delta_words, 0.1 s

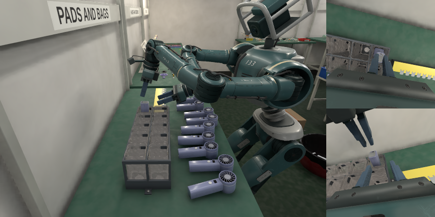R -21 377 843, -93 36 1, 2 1 100, 52. L -97 332 819, -30 95 1, 2 0 100, 13. Base. Camera 1351, -1 45 89, 100 2 0

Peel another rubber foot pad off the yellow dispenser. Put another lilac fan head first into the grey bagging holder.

R right 37 up 1 away 34 tipright 9 L away 1 tipaway 0 B500500500
